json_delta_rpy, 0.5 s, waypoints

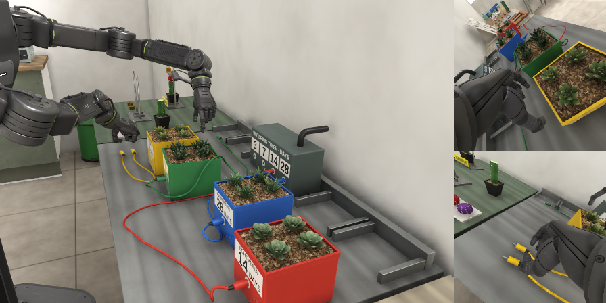R 346 273 874, -22 28 -93, 79 62 0, 11, tips 14 23 91, 15 56 91, 6 37 62, -8 34 56, -18 33 50. L 599 273 948, -13 5 -99, -48 87 11, 45, tips 12 0 101, 13 -78 102, 5 -36 63, -8 -34 55, -18 -33 50. Base. Camera 837 -772 1300, -13 91 -38, 99 14 1

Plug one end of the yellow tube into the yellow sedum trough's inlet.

{"right": {"position": {"x": 22.9, "y": 14.8, "z": -46.5}, "rotation": {"roll": -0.1, "pitch": 0.1, "yaw": -0.5}, "thumb": {"thumb_x": 0.5, "thumb_y": -0.8, "thumb_z": -0.2}, "index": {"index_x": 0.0, "index_y": -0.2, "index_z": -0.1}, "middle": {"middle_x": 0.0, "middle_y": 0.0, "middle_z": 0.1}, "little": {"little_x": 0.2, "little_y": 0.0, "little_z": 0.1}}, "left": {"position": {"x": 0.4, "y": -0.3, "z": -0.2}, "thumb": {"thumb_x": 0.1, "thumb_y": 0.0, "thumb_z": 0.0}, "index": {"index_x": -0.1, "index_y": -0.2, "index_z": 0.0}, "middle": {"middle_x": 0.0, "middle_y": -0.1, "middle_z": -0.3}, "ring": {"ring_x": 0.0, "ring_y": 0.0, "ring_z": 0.2}, "little": {"little_x": 0.3, "little_y": 0.0, "little_z": 0.0}}}
